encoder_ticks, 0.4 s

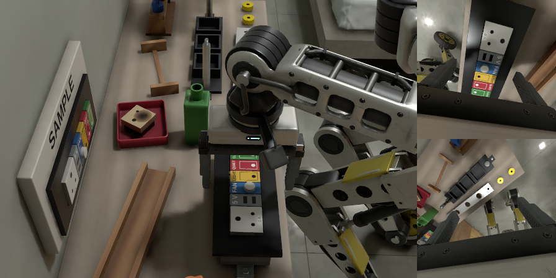R joints 131 -5 -100 63 -47 98 -113, 396 78 265, 0 0 -100, 0 -100 0, 110. L joints 81 128 -74 127 100 -93 -63, 172 488 71, 0 0 -100, 89 46 0, 107. Torso joints 230. Base. Camera -1 932 627, 33 -62 -71, -88 -48 1
3544,1996,913,2770,1509,3160,767,110,2965,3504,1204,3493,3182,987,1333,107,230,0,0,2048

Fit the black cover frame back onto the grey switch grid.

3544,1994,913,2766,1509,3161,766,110,2946,3576,1369,3512,3305,883,1318,107,230,0,0,2048
